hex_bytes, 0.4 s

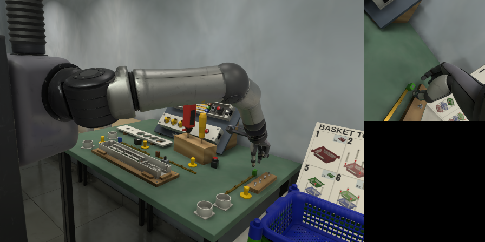R 292 377 893, 0 100 0, 66 0 75, 18, tips 13 18 104, 13 60 105, 5 37 62, -9 34 56. Base. Camera 433, 1 26 97, 100 -5 0

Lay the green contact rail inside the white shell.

8167EB9577EA7F681CDF58018428008017C4800800800800800800800800800800
